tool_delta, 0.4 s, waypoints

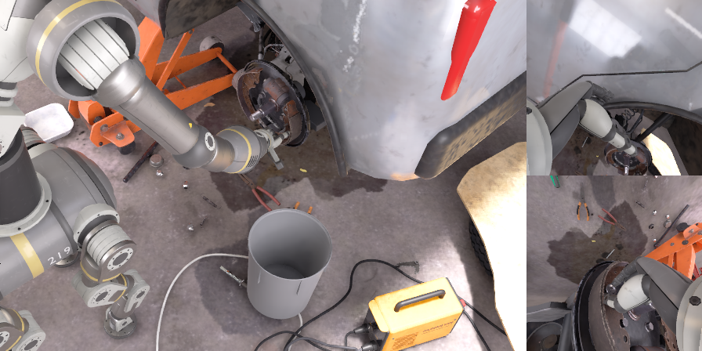R 122 1453 1265, 73 13 67, -44 84 31, 5, tips 17 28 103, 13 53 104, 5 38 53, -8 36 47, -18 35 42. L -267 1065 1418, 94 26 -24, -24 -3 -97, 81, tips 13 10 103, 18 -89 104, 3 -89 105, -11 -90 102, -24 -88 86. Camera 1915, 3 79 61, 100 -4 0

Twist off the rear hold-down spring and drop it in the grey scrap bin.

R502500500500500498495t498509498i502491498m500498504r500498503l501498503 L500500500
